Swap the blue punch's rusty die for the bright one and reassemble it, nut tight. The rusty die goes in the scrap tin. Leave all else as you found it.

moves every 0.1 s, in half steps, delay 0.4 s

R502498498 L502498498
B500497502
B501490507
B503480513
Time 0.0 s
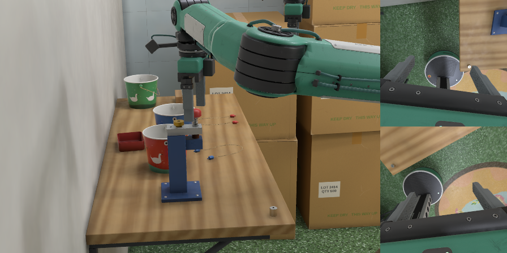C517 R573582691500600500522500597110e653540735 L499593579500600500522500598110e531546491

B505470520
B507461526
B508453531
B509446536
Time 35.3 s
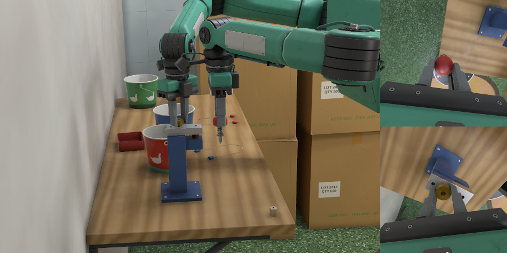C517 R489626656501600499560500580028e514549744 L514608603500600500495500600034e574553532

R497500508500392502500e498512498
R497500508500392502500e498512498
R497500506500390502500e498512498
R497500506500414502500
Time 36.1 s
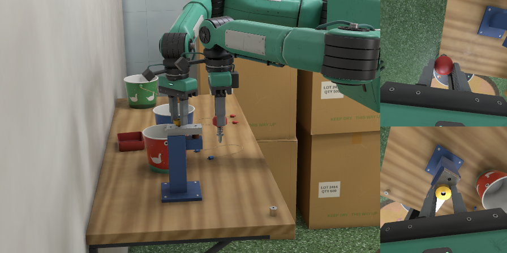C517 R489626657501600500422501562028e514552745 L514608604500600500495500600034e574553533

hold
hold
hold
R502498502500508500500
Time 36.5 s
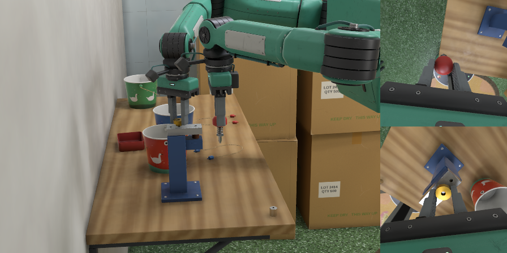C517 R489626657501600500418500558028e514553746 L514608604500600500495500600034e574553533

R502498502500544500500
R502498502500584500500
R502498500500604500500e499492490
R502498500500606500500
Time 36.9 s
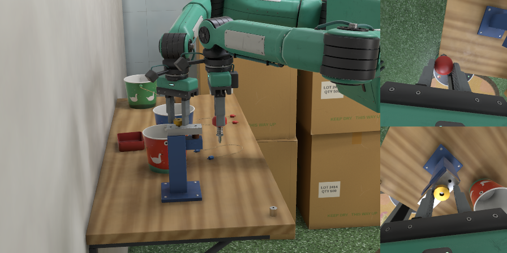C517 R488626657500600500419500559038e514553746 L514608604500600500495500600034e574553533

R502498500500608502500
R502498502500608502500
R502496502498608500500e501486494
R502498502498606500500
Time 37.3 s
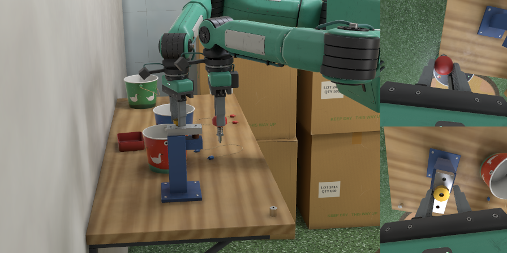C517 R488626657500600501466500594038e514552745 L514608604500600500495500600034e574553532

R504498500500606500500
R504498500500608500500
R502496500498606500500
R502498502498606500500e501488494
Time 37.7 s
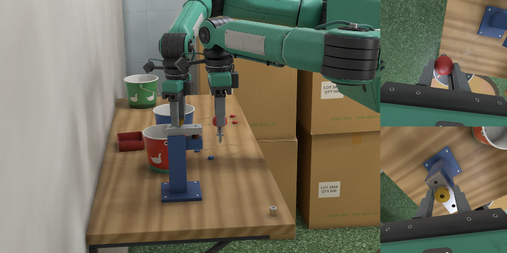C517 R488626658500600500542500591038e514549745 L514608604500600500495500600034e574553532

R502498502500606500500
R502498500500606500500
R502498500500608500500
R502498502500608500500
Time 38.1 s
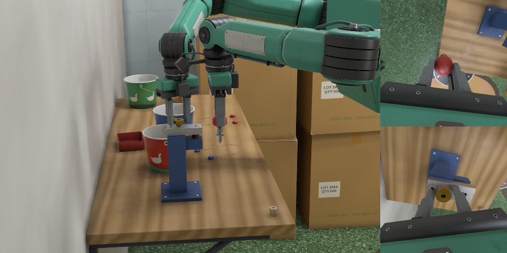C517 R488626657500600500597500525038e515546744 L514608604500600500495500600034e574553532

R502498502500606502500e501486488
R502498502500606502500
R502498502500608500500
R502498502500608500500e503484488
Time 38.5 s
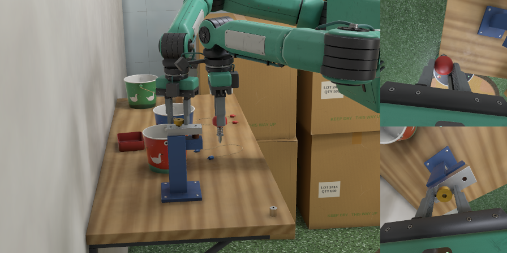C517 R489626657501600500586500449038e515543743 L514608604500600500495500600034e574553532

R502498500500606500500
R502496500498606500500
R502498502498606500500
R502498502500600500500e502484484
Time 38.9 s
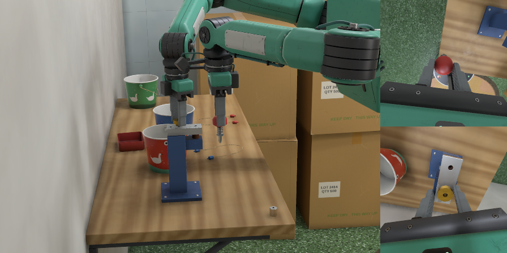C517 R489626658500600501534500406038e515541742 L514608604500600500495500600034e574553532

R502498502500564500500
R502498500500524500500
hold
R502498502500498500462
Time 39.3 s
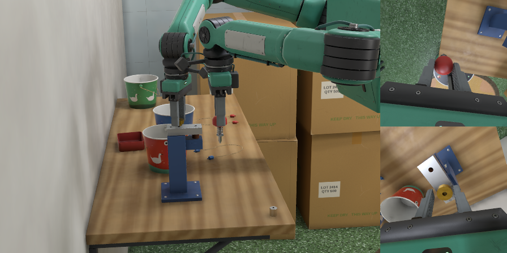C517 R489626658500600500451500413038e517535740 L514608604500600500495500600034e574553532

hold
hold
R504498504
R504498504502494500500
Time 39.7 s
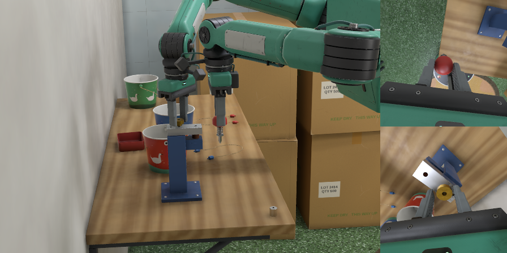C517 R488626657500600500442500419030e517535739 L514608604500600500495500600034e574553532

R504498504502458500500
R504498504500418500500
R504498504500398500500
R505498506502394500500e494522505
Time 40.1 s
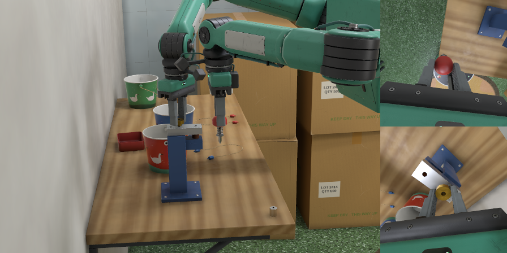C517 R488626657500600500442500418028e517535739 L514608604500600500495500600034e574553532

R505498506502394500500
R505498508502394500500
R505498508502394500500e496518504
R505498510502394500500e496516502
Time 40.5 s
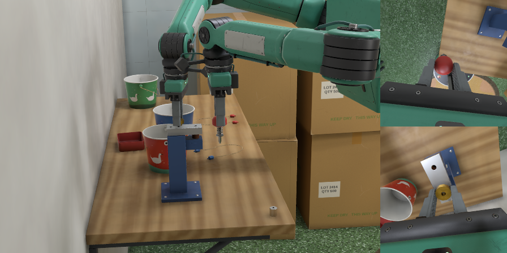C517 R488626657500600500506500400028e516539741 L514608604500600500495500600034e574553532

R505498510502394500500e496518502
R503498510502394500500e496518502
R503498510502394502500e496518502
R503498512502394502500e496518502
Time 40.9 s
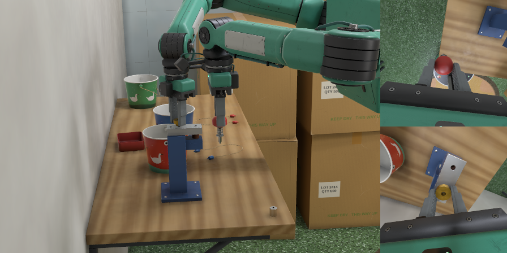C517 R488626656500600500566500425028e515541742 L514608603500600500495500600034e574553532

R501498512502394500500e496520502
R501498512502394500500e498514504
R501498512502394502500
R499498512502394502500
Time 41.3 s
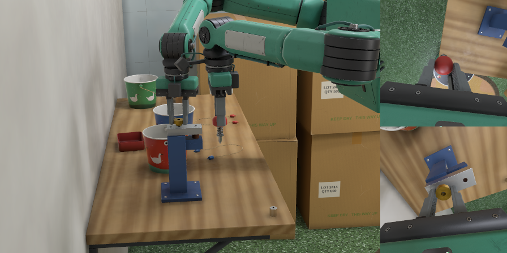C517 R489626656500600500600500502028e515545743 L514608603500600500495500600034e574553532

R499498510502394502500
R499498510502394502500
R497498510502396502500e498510498
R497498510502396502500e498508496
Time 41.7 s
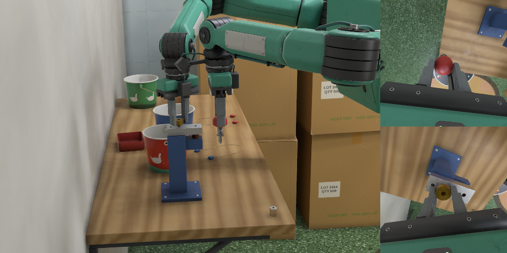C517 R489626656500600500571500571028e514548744 L514608603500600500495500600034e574553532

R497498510502394502500e498510498
R497498508500394502500e498512498
R497498508500394502500e498512498
R499498506500402502500e498510496
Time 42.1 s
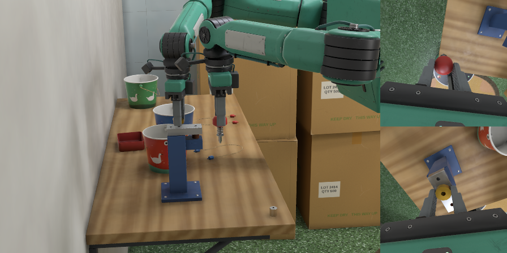C517 R489626657500600500512500599028e514550745 L514608604500600500495500600034e574553533

R499494506502438502500
R499492506502476500500
hold
hold
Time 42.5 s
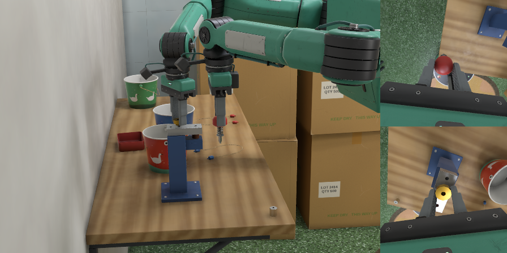C517 R489626657500600500439501580028e514552746 L514608604500600500495500600034e574553533

R500488504500500502500
R500480504
R500470504
R504464504
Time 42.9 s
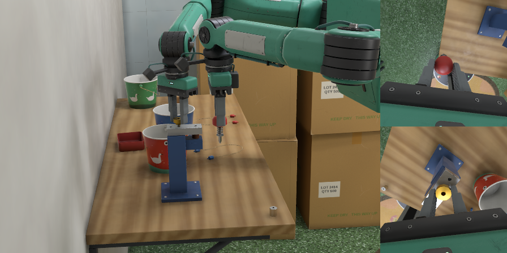C517 R489625657501600500426501567028e514552746 L514608604500600500495500600034e574553533

R519460508
R536466517
R559488528
R576512541e513496547
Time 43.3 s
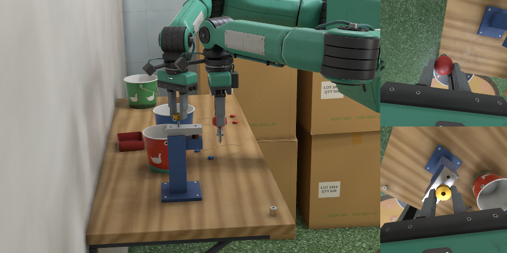C517 R489621658500600500426500567028e514550746 L514608604500600500495500600034e574553532

R583534544
R581548542
R574562539
R568572536
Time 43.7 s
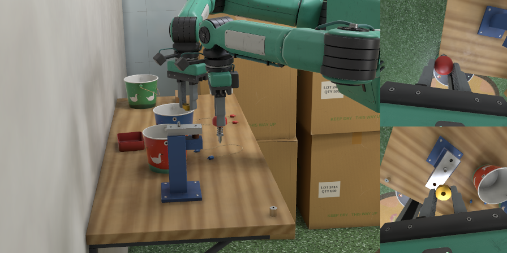C517 R498617662500600500426500567028e516547751 L514608604500600500495500600034e574553532

R561578530
R555584529e501540508
R547590524502500500500
R538594520
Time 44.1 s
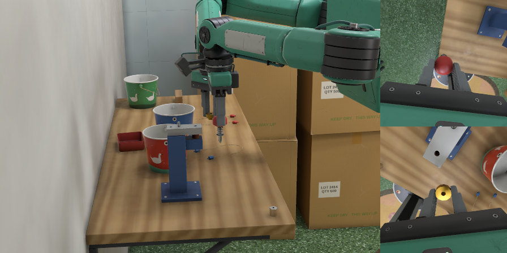C517 R515630672500600500426500567028e518552762 L514608604500600500495500600034e574553532

R528596515
R521600514
R515596509
R511590505e496548484
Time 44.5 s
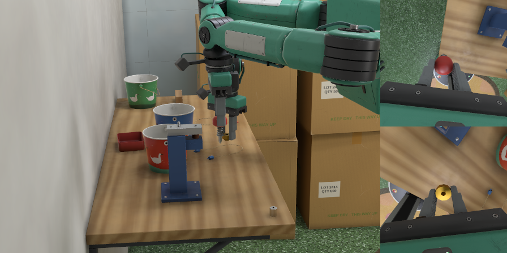C517 R525646676500600501426500567028e518559764 L514608604500600500495500600034e574554533

R504572502e498540484
R502552502500500502500e499530488
R502534502
R502520500
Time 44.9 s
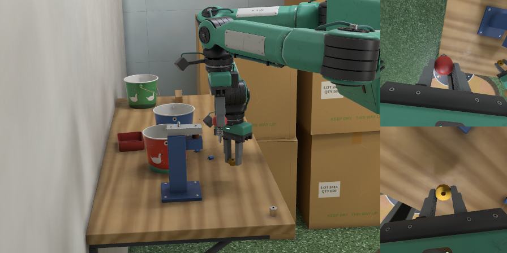C517 R529670679501600501426500567028e517574761 L514608604500600500495500600034e574554533

R502508500
hold
hold
R502508500500500500512
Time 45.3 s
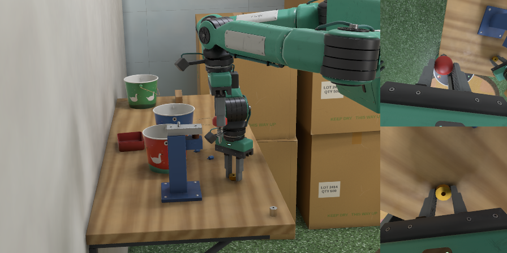C517 R529678679500600501426500567028e517578760 L514608604500600500495500600034e574554533

hold
hold
hold
R502498500
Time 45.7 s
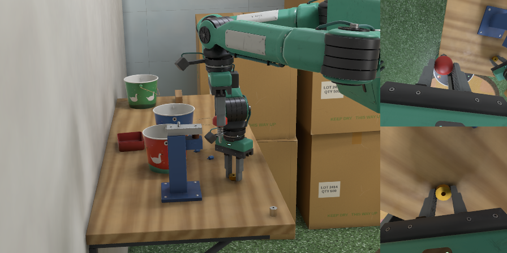C517 R529678679500600501426500567029e517578760 L514608604500600500495500600034e574554533

R502490500
R502476500
R502462500
R502444500500510500540
R500424500500528500540
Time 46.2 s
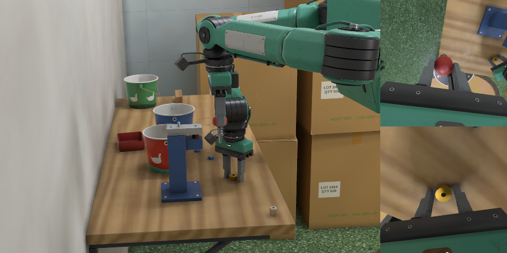C517 R529678679500600500426500567040e517579760 L514608604500600500495500600034e574554533

R500406498500552500540
R498394496500572500540
R493388495498586500500e504452518
R489388491498590500500e505446512
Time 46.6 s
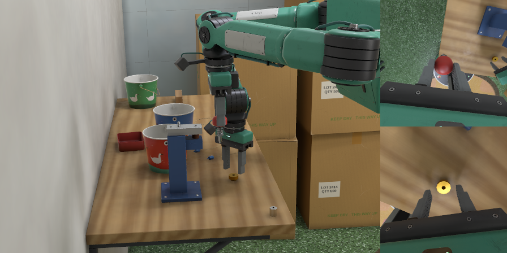C517 R529667679500600500432500573070e518573762 L514608604500600500495500600034e574554532

R481388488500592500500
R476392484500592500500
R464398477500592500500
R451408471500592500500e496456478
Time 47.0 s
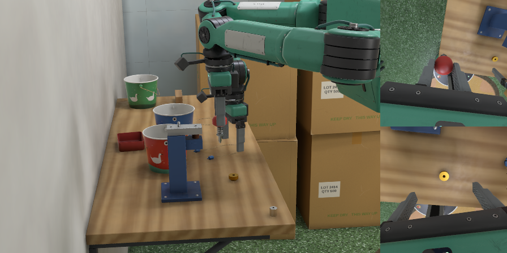C517 R527647678500600500476500597110e519566766 L514607604500600500495500600034e574553533

R436426462500590500500e492458465
R423448453500590500500
R413478450500590500500
R411508451498590502500
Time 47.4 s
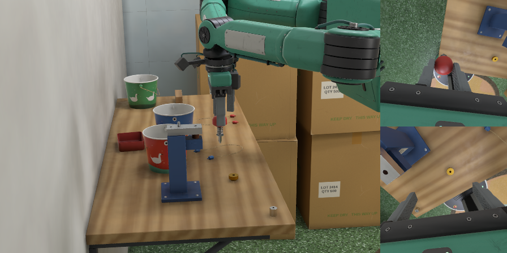C517 R519623673500600501550499586110e519553764 L514608604500600500495500600034e574553533

R423526457498582502500
R445530469500564502500
R468522483500540502500
R489510495
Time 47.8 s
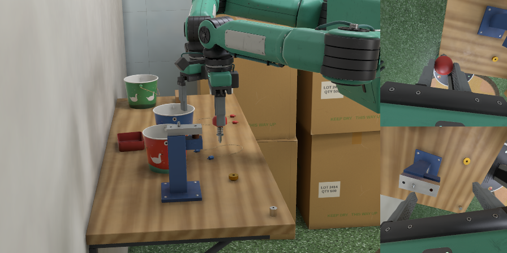C517 R501617662501600500593499537110e516549753 L514608604500600500495500600034e574554533

hold
hold
R502500502500500500500
R502510500
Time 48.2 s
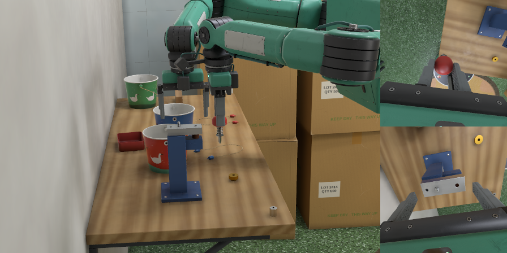C517 R492622658501600501600499505110e514552747 L514608604500600500495500600034e574554533

R502528496
R502540496e495518486
R502540498e495518488
R502530500e498516496
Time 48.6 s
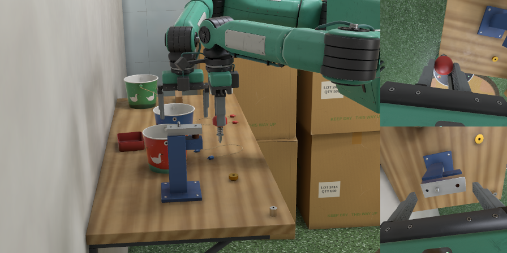C517 R492622658500600501600500505110e514552747 L514608604500600500495500600034e574554532

R502520502e497514494
hold
hold
hold
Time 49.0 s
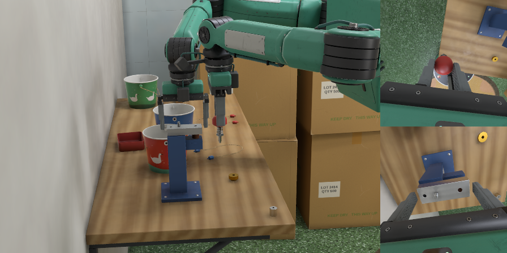C517 R492630657500600501600500505110e513555746 L514608604500600500495500600034e574553532

R502498502500500500460
R502498502500500500460
R502498502498500500460
R502498502498500502490
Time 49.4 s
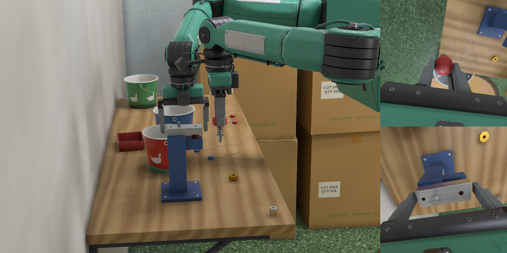C517 R492632657500600501600500506110e513556745 L514608604500600500495500600034e574553532

R502498502500500502490
R502498502500500500490
hold
hold
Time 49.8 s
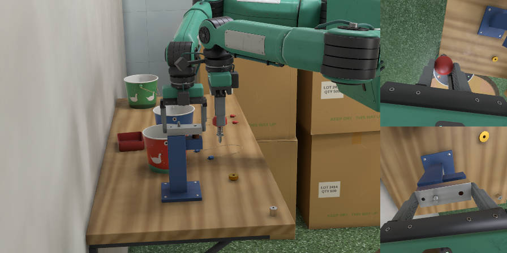C517 R492632657500600500600500506098e513556746 L514608604500600500495500600034e574553532

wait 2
R502492500
R502482502
R502468502
R502456502
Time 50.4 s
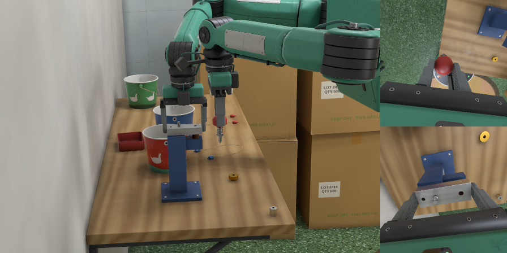C517 R492632657500600500600500506098e513556746 L514608604500600500495500600034e574553532

R504448502
R507448505
R520454524
R541468548
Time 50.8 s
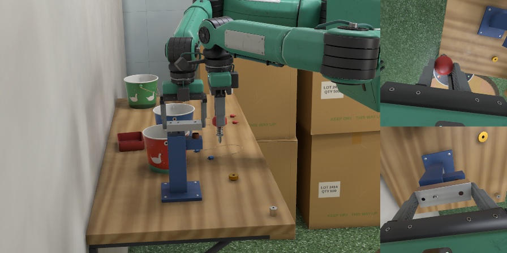C517 R492627657500600500600500506098e514554747 L514608604500600500495500600034e574553532

R552498563
R553532567e518510561
R548562562502496498500
R542578554502488500500
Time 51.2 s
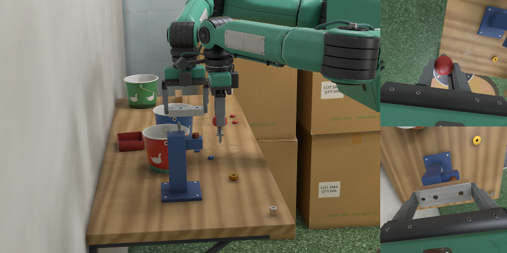C517 R495618660500600500600500505098e515550749 L514608604500600500495500600034e574553532

R537588547502462500500
R534592543500438500500
R530592537500424500500e506540520
R527594533500422500500
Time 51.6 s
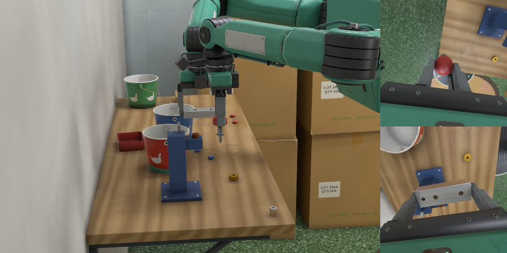C517 R505627673500600500600500508098e519552763 L514608604500600500495500600034e574553532

R525596532502422500500
R523598530502424500500
R518592524500438500500
R516586519500456500500
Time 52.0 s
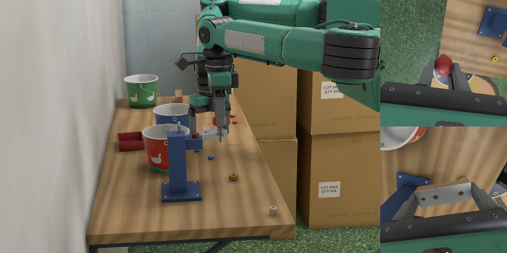C517 R512646682500600500586500551098e521561770 L514607604500600500495500600034e574553532

R511570511500476500500e497534488
R506552503e494524484
R502532500
R502518500
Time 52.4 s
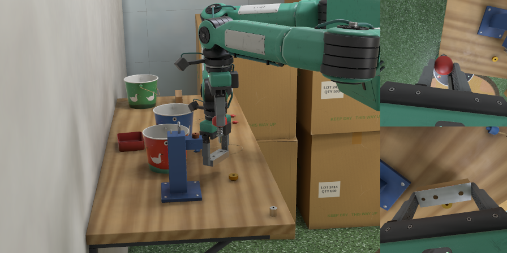C517 R516667688500600500551500586098e521570771 L514608604500600500495500600034e574553532

hold
hold
hold
R500506502500500500500
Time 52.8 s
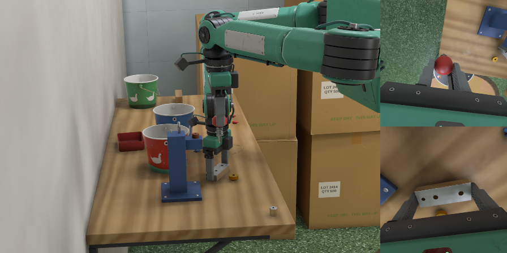C517 R517678689500600500545500589098e521576769 L514608604500600500495500600034e574553533

hold
R502506502
R502506502500500500512
hold
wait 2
